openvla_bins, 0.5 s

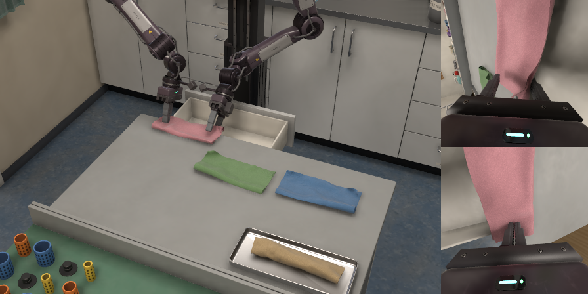R -198 -102 2086, -17 95 25, -38 17 -91, 3. L -29 -58 2044, -31 94 -15, 28 24 93, 63. Base. Camera 2069, -1 -78 -62

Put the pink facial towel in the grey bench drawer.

128 128 128 128 128 128 17 130 120 127 128 128 128 107 128 128 128
